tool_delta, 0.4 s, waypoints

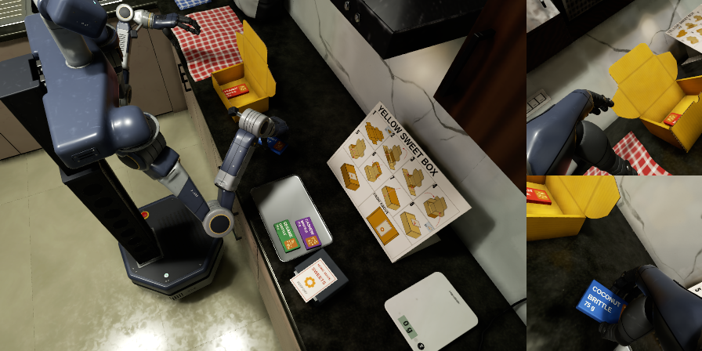R 29 949 754, 0 100 0, 57 0 82, 47, tips 15 16 124, 21 78 125, 4 78 126, -13 78 121, -28 75 109. L -307 874 1214, 61 79 -1, -79 61 1, 96, tips 15 12 123, 21 -105 124, 4 -106 126, -13 -107 122, -28 -105 102. Base. Camera 1067, 0 84 54, 100 0 0

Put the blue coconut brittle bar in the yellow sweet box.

R554529494500500467486t498520496i500489499m500492499r501497500l500500500 L500500500499500500500t500500500i500500500m500500500r500500500l500500500 B500500500
